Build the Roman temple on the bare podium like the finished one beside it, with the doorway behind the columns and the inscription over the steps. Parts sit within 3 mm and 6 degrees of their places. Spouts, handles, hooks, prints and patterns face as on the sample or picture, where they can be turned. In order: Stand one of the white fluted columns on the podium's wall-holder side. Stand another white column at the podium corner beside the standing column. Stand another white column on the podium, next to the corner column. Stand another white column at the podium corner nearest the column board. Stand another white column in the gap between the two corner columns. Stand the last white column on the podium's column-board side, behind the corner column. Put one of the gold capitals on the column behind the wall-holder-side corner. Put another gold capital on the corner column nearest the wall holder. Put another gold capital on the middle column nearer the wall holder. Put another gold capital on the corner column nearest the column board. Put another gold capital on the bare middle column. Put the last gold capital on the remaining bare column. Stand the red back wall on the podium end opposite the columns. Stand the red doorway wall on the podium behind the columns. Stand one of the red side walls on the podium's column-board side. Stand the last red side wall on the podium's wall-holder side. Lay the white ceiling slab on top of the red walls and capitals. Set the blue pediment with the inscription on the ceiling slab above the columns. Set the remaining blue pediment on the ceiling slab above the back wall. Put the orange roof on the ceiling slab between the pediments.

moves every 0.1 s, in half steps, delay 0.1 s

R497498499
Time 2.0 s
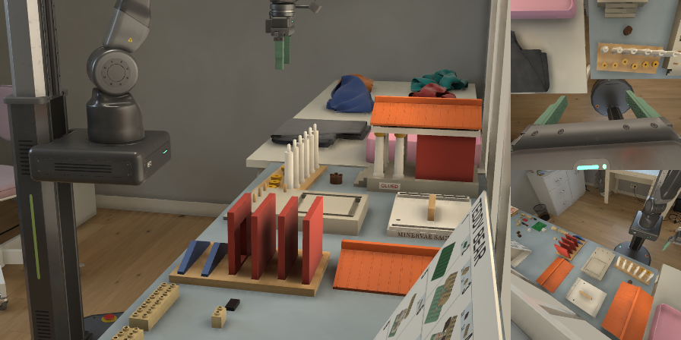C517 R518572734500600500482500402110e439467721

R497494499
R499480498e500482500
R499462498e500464500
R497452499e498454501
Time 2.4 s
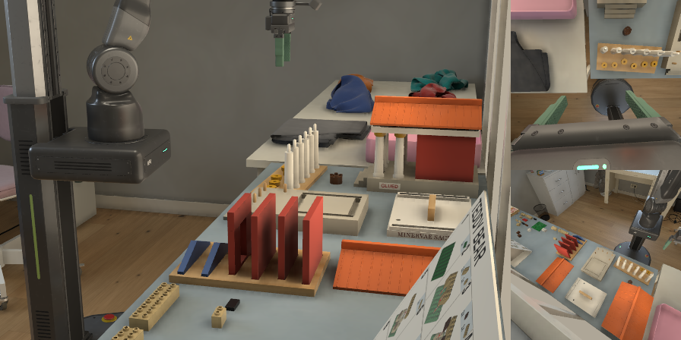C517 R518569734500600500483500402110e438465721

R497450499e497456499
R498452501e497458499
R500462500e503460501
R499478498e505468502
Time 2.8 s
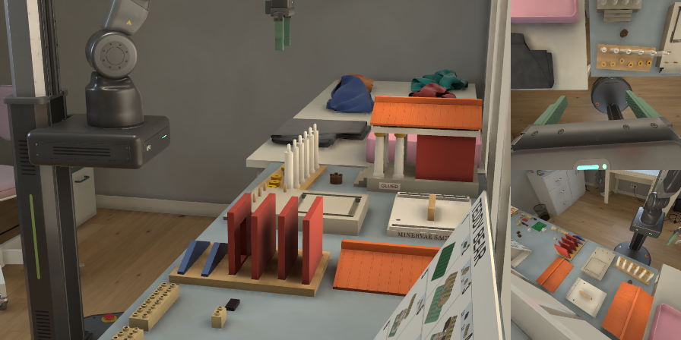C517 R518558734500600500483500402110e438456721

hold
R497500499
hold
hold
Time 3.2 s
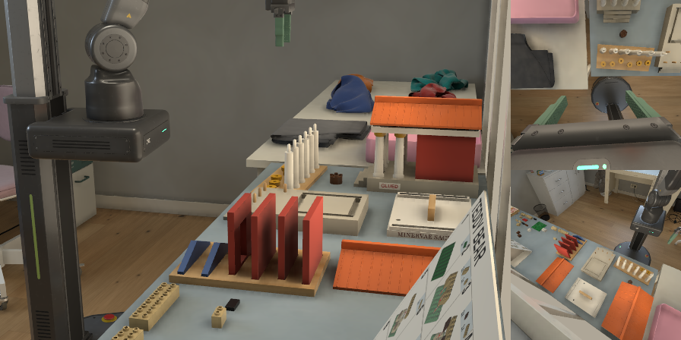C517 R518557734500600500483500402110e439452721

hold
B504497499
B513490496
B525481492
B535473488
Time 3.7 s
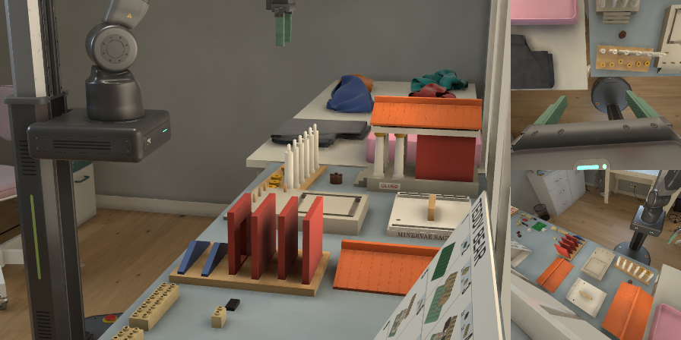C517 R519557732500600500482500402110e440452719

B542467486
B546463484
B547463484
B545465485
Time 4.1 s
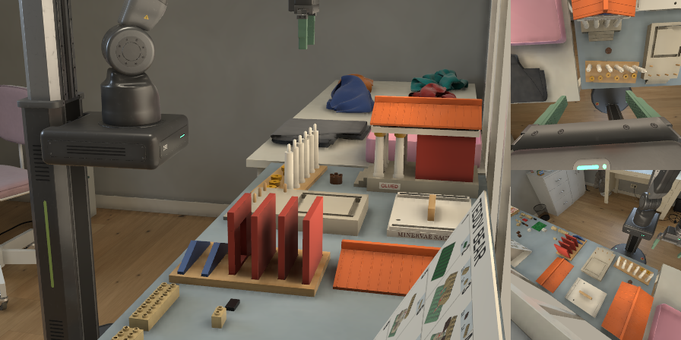C517 R534557710500600500478500402110e455452701

B540469487
B531476489
B520484493
B509493497
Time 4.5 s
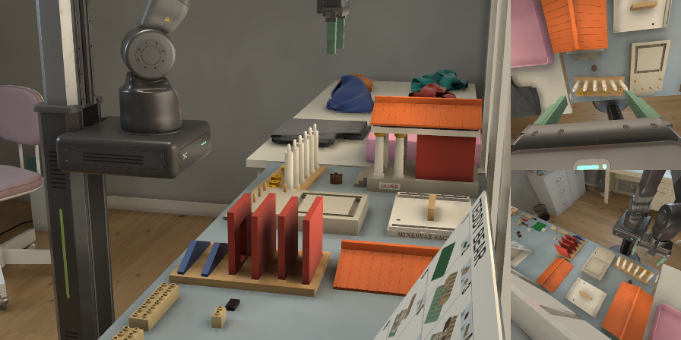C517 R549557687500600500474500403110e469452682

hold
hold
hold
hold
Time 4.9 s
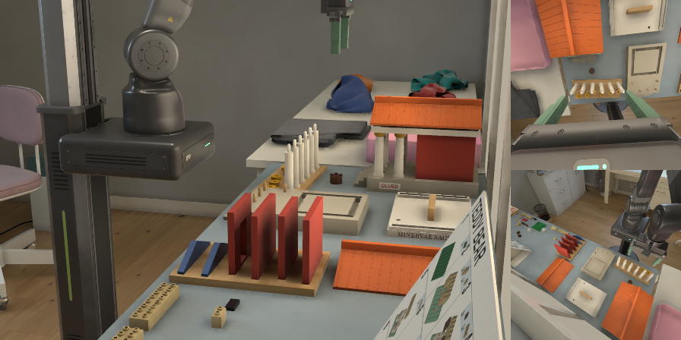C517 R550557685500600500474500404110e470452679

hold
hold
hold
R491508493500500500482
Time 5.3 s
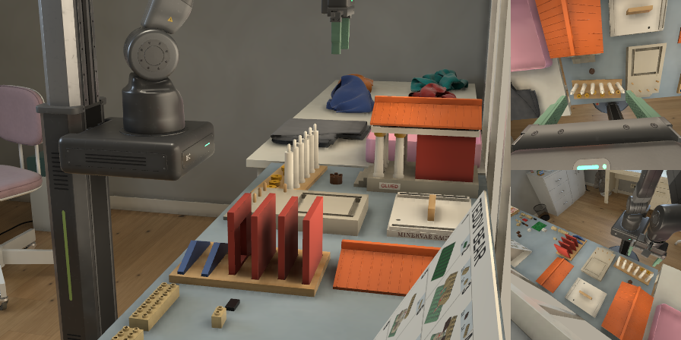C517 R551557685500600500474500404110e471452680

R479518487500502500460
R466532476500502500460
R453546466500504500460
R441560458500504500460
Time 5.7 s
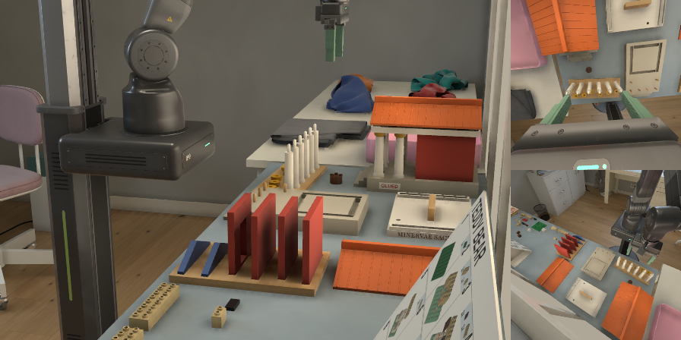C517 R546562681500600500473500404085e470452679

R435568454500506500460
R432572453500506500462
R435572454500504500500
R435572454500504500500
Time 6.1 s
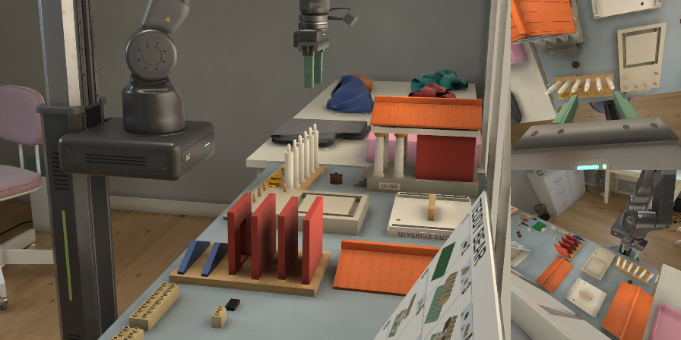C517 R532577672500600500469500405055e469451677

R437572455499506498500
R450572465
R466568476500502500500
R482552488
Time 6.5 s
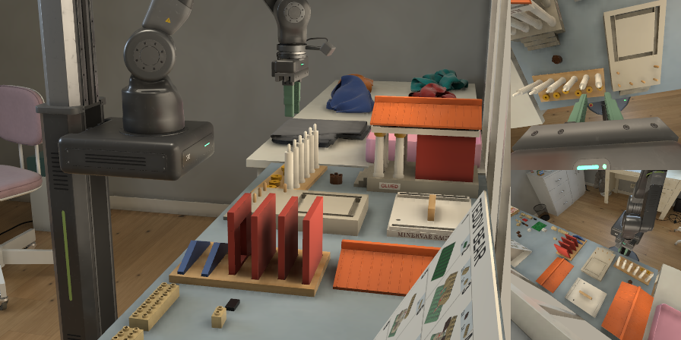C517 R520593664500600500466500406032e475453675

R491534495
R497516499
hold
hold
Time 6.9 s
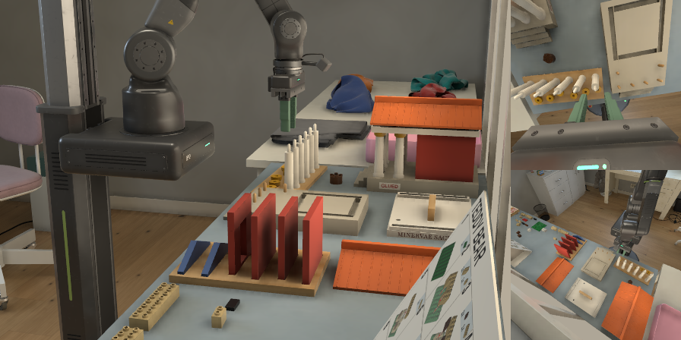C517 R519600662500600500466500406032e483456675

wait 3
R498498501
hold
hold
R497500499
hold
R498502501
R500512500
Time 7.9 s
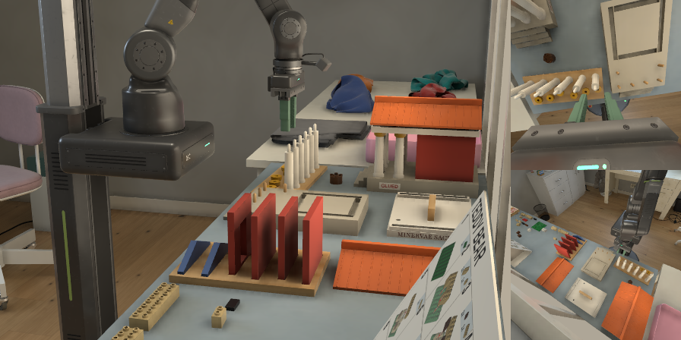C517 R519599662500600500466500406032e483456675

R500528500
R500546500
R500558500
R500562500
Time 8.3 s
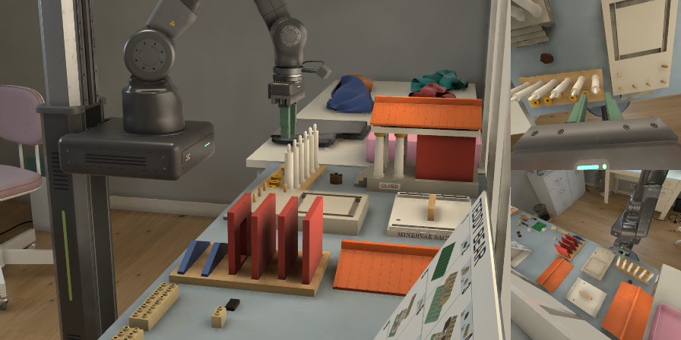C517 R519605663500600500466500406032e490460676

R498558501
R498546501
R497530499
R499514498
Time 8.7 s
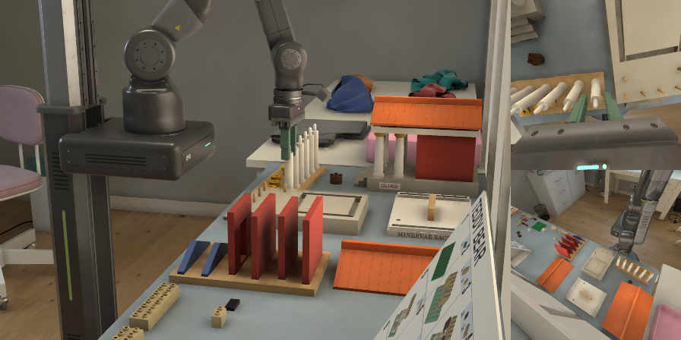C517 R519617663500600500466500406032e504469677

hold
R498498501
R498498501500500500468
hold
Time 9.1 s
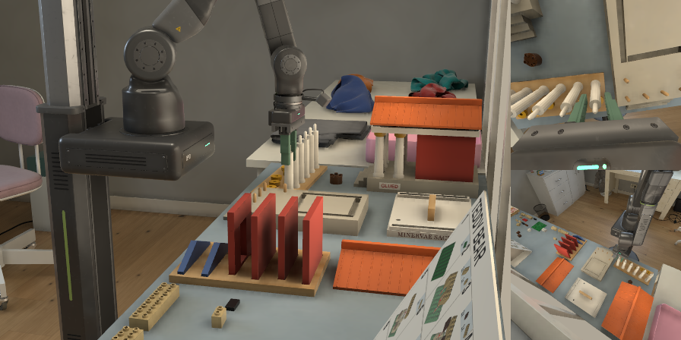C517 R519619663500600500466500406032e506470678

hold
hold
hold
hold
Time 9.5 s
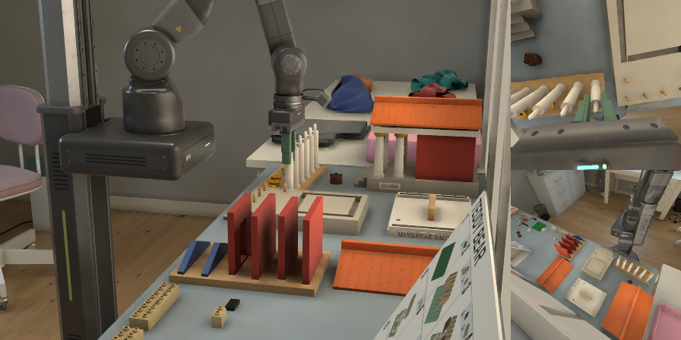C517 R519619663500600500466500406018e506470678

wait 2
R498486501
R497470499
R497450497
R497434493
R493426475
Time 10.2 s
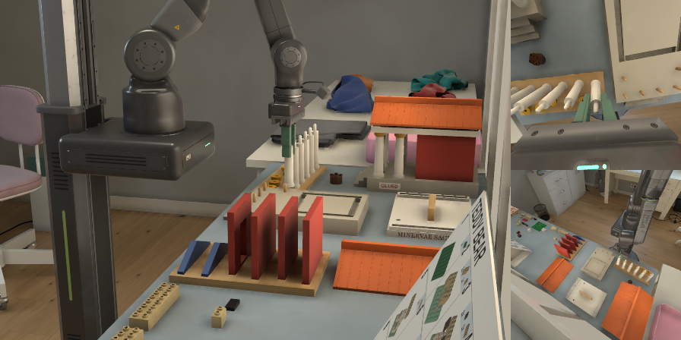C517 R519614663500600500466500406018e499465677

R487432455500502500500
R483448429
R479466411
R477476401498502501500
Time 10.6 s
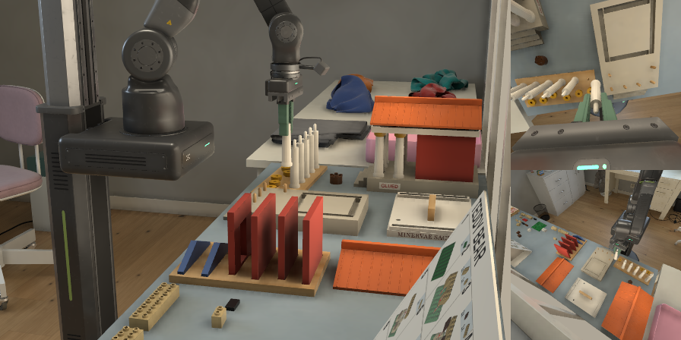C517 R517600654500600501465501406018e483456670

R476480399
R476480397
R476482399
R478486407498502501500
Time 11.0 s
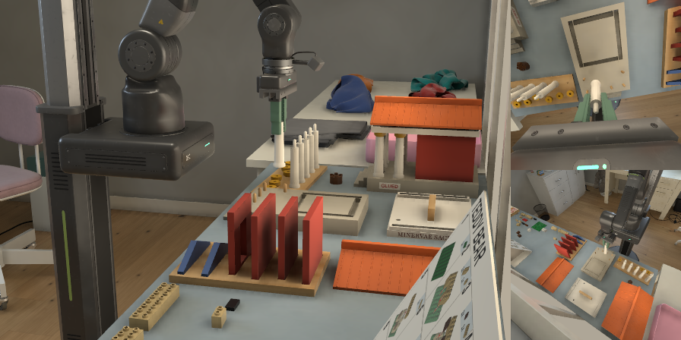C517 R512595632500600501464501407018e478455659

R481494419
R486516441
R490534461
R497538482
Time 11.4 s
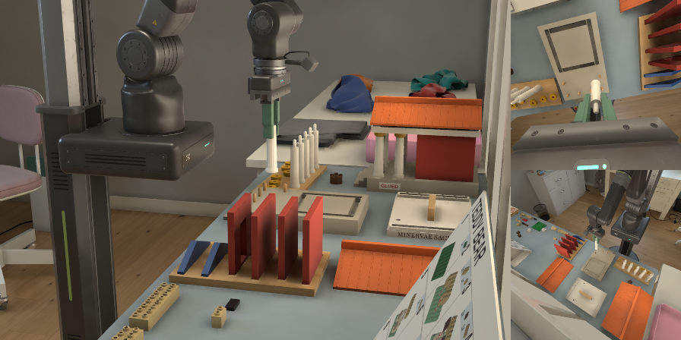C517 R508594615500600500463500407018e477456650

R499530494
R498516501
hold
hold
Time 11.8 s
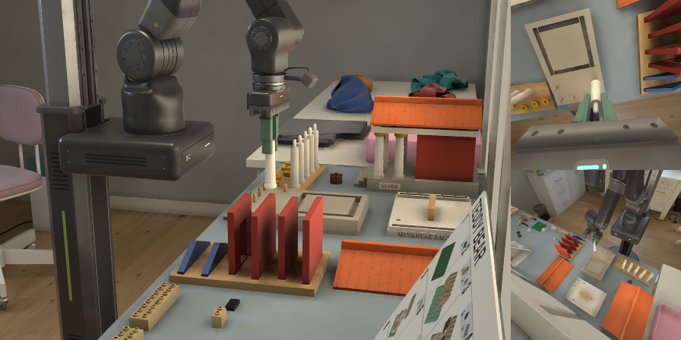C517 R508601612500600500463500407018e483459646

hold
R501512502
R503524503
R501530502
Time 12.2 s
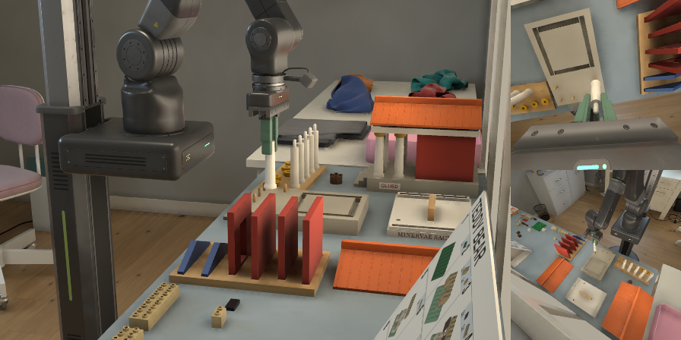C517 R508601612500600500463500407018e484460645

R501526502
R498516501
hold
hold
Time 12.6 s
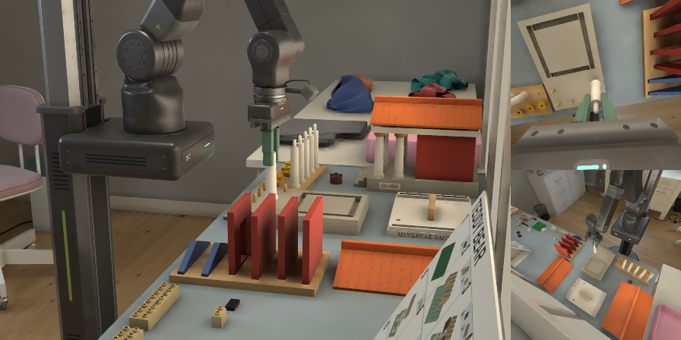C517 R508607613500600500463500407018e488463643

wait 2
R499500503
R499504503
R499508503
R498510501499500498500
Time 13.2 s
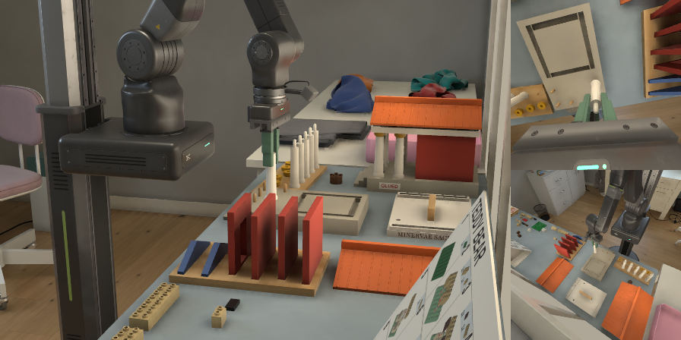C517 R508607613500600500463500407018e489463643

R496510502
R496510502
R498510501
R500512500
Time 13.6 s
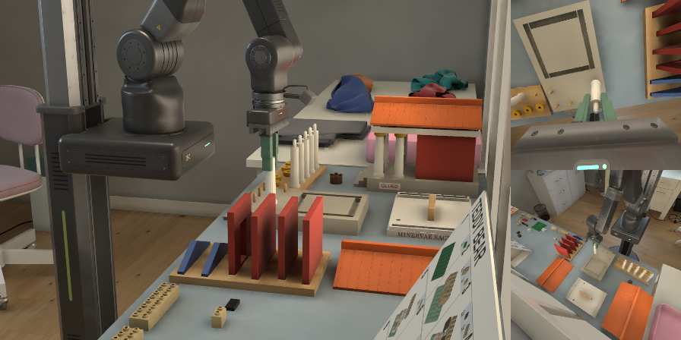C517 R508610613500600500463500407018e491465641

R501512502
R499510503
R498510501
R498506501
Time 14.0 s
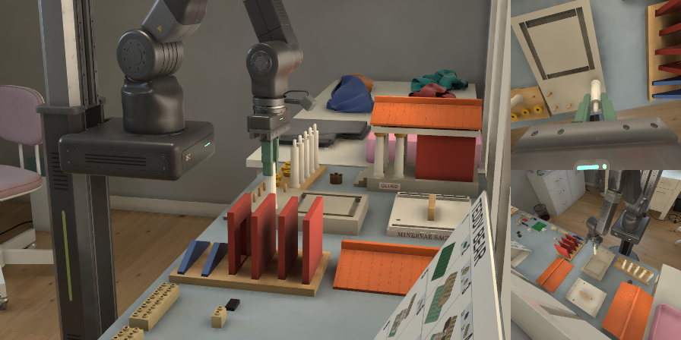C517 R508612613500600500463500407018e493466640

hold
hold
R499500503500500500513
hold
hold
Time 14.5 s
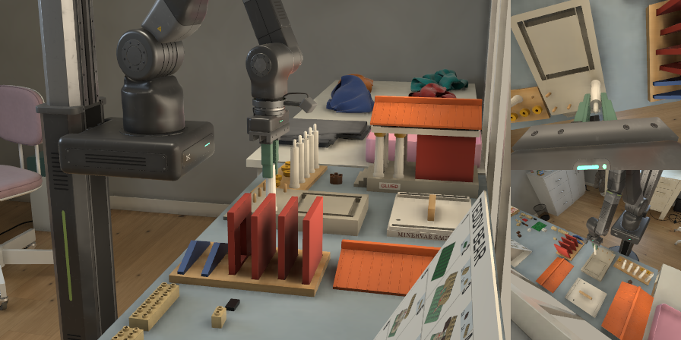C517 R508613613500600499463500407018e494467640

R498500501
hold
hold
hold
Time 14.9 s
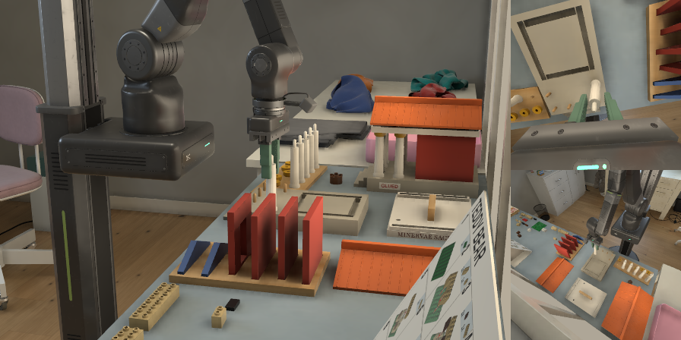C517 R508613613500600500463500407031e494467640

hold
hold
hold
hold
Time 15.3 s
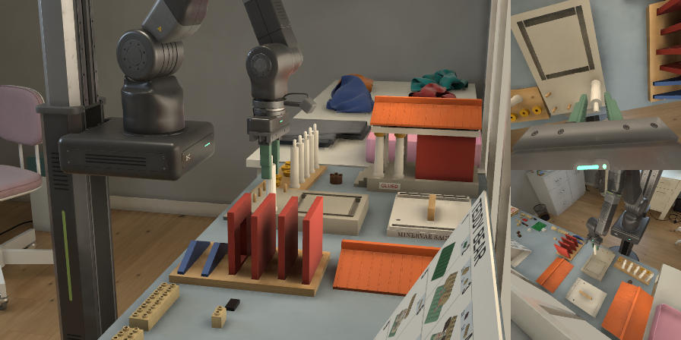C517 R508613613500600500463500407031e494467640

hold
hold
R498498501
R498486501
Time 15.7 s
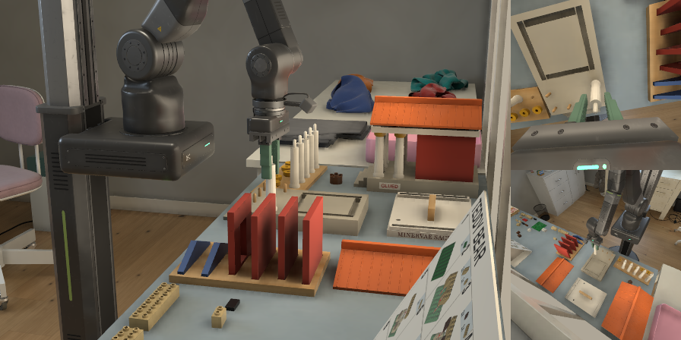C517 R508613613500600500463500407031e494467640

R499470503
R499446503
R499430503
R501426513
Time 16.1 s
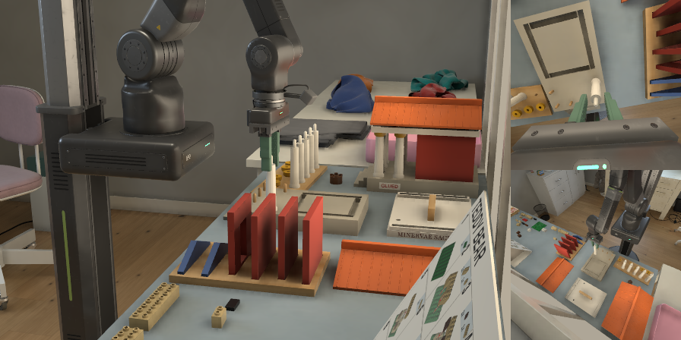C517 R508607613500600500463500407031e489463643

R505434526
R511458552
R517480575
R523496595502498499500
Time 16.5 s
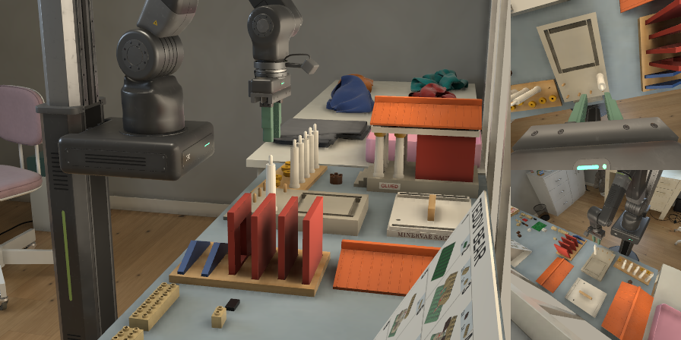C517 R509594618501600499463500407031e477455652

R524502603502498499500
R526506606
R526506606
R526506606502498499500
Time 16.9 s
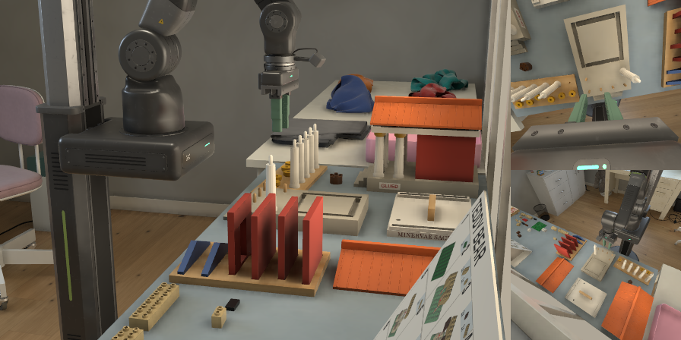C517 R514594639500600500464500407031e477454663

R526506606
R524508603
R524510596
R520524576
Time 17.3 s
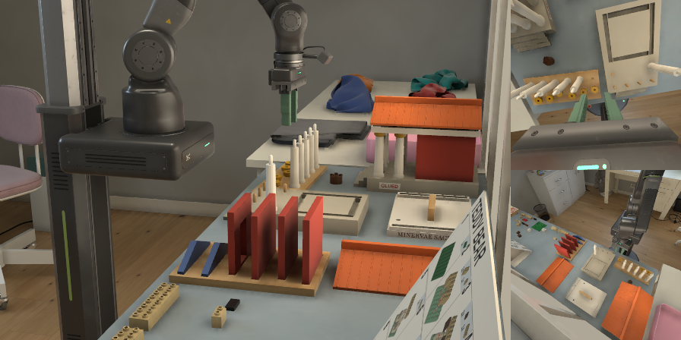C517 R520596662500600499465500406031e479455675

R514538553502498499500
R507542527
R502532510
R498516501
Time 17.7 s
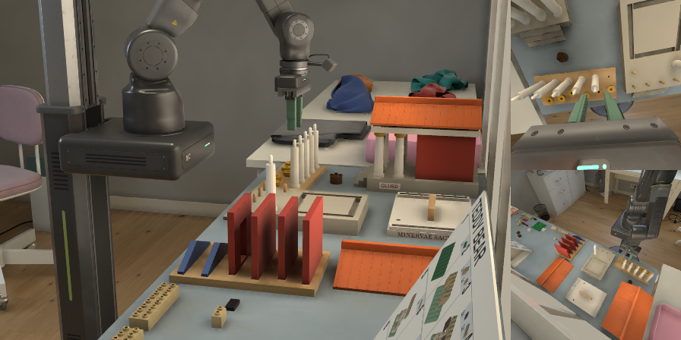C517 R523602674500600500466500406031e487459682

R497504499
hold
hold
R497510499501500502500
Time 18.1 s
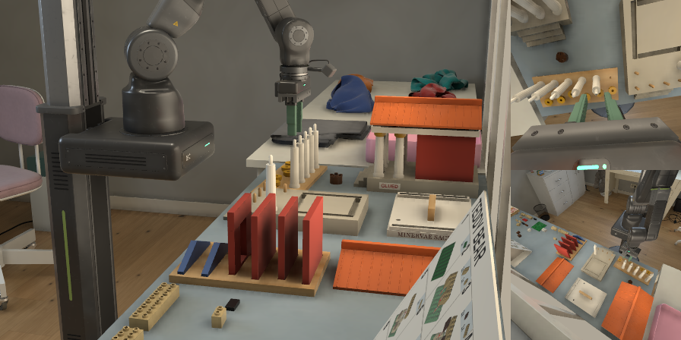C517 R523604674501600500466500406031e489460683

R497520499
R499534498
R497544499
R497548499
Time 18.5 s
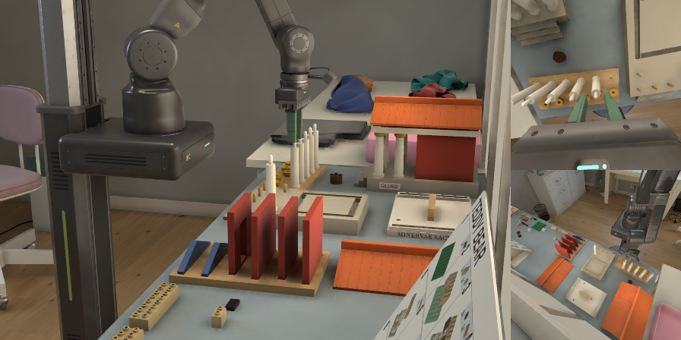C517 R523610674500600501466500406031e494463684

R498542501
R500532500
R499522498
R497510499
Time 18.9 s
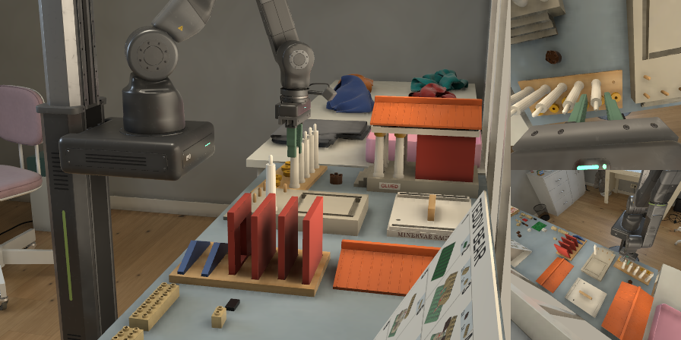C517 R523618674500600500466500406031e504469686

hold
hold
R499498498500500500469
hold
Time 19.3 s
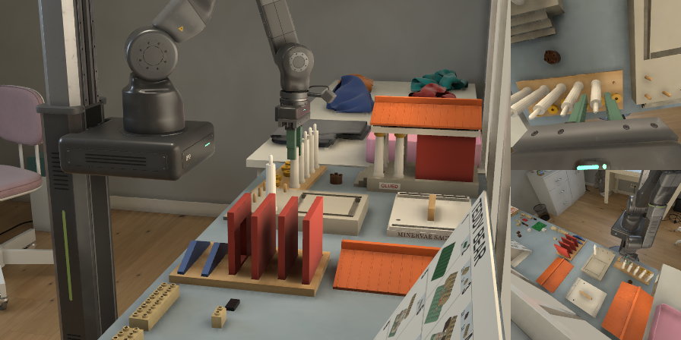C517 R523619674500600501466500406031e505471686

hold
hold
hold
hold
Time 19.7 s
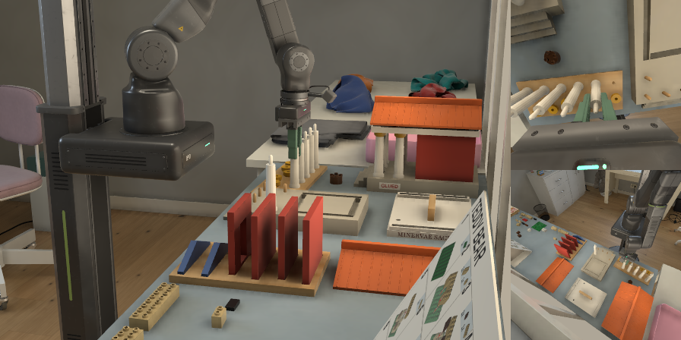C517 R523619674500600500466500406018e505471686

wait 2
R498488501
R498472501
R497456499
R496448495
R494454485
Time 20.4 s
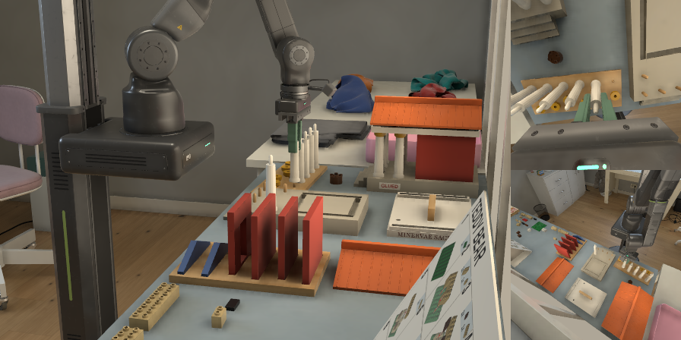C517 R523614674500600500466500406018e500466685

R492466471
R486478447500502500500
R479482426
R473482412
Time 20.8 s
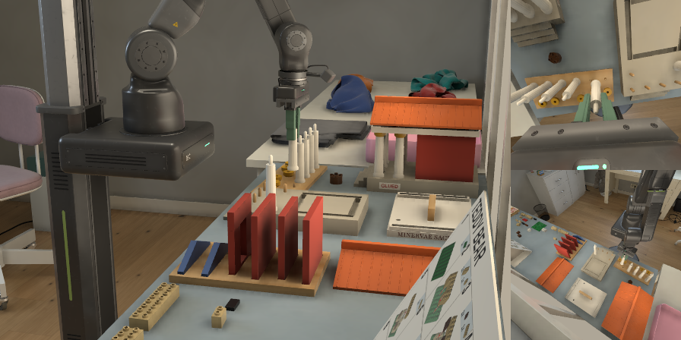C517 R521606668500600501465500406018e492461679

R466482406
R461482404
R459482404498502501500
R455482406
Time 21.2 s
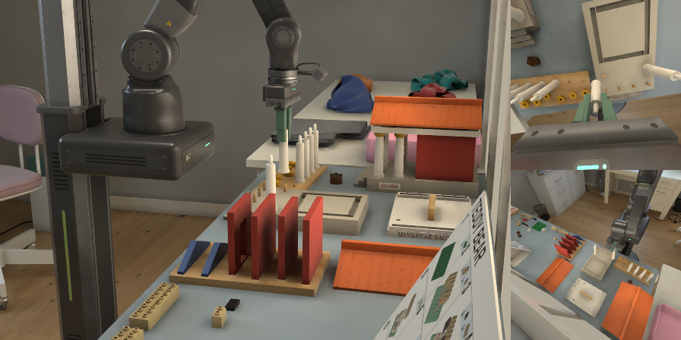C517 R515603648500600501465501406018e486458667

R452480408
R447482412
R448482415497502499500
R454488428
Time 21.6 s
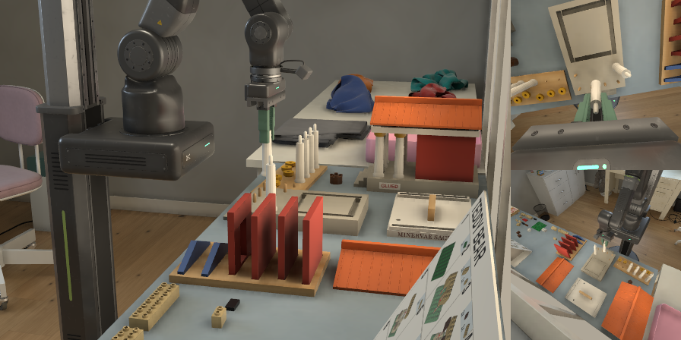C517 R505599629500600501464501407018e479456656

R463498444
R477520466
R488538481
R493538494
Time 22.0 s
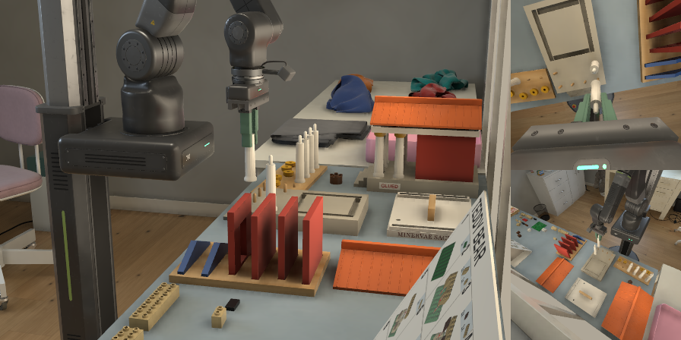C517 R497599617501600500463501407018e476456648

R497528499
R499516503
hold
hold
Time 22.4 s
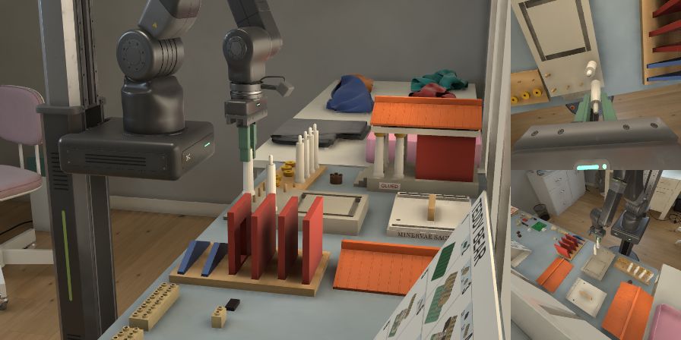C517 R496606616500600500463500407018e482460644

hold
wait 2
R500504500
R500508500
R500510500
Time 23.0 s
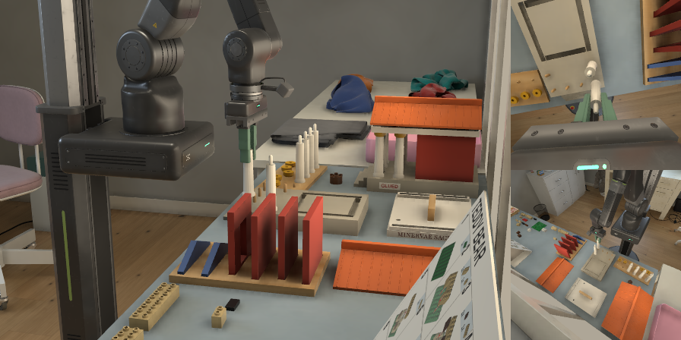C517 R496606616500600500463500407018e483460643

R498510501
R499510503
R499512503
R498512501
